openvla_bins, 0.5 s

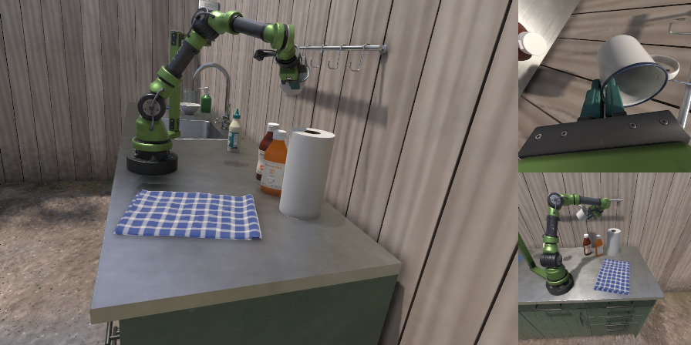R 114 -281 997, 26 27 93, 11 -96 25, 10. Camera 385, 11 -94 -32

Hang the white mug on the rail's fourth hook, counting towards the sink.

139 136 140 145 129 130 0
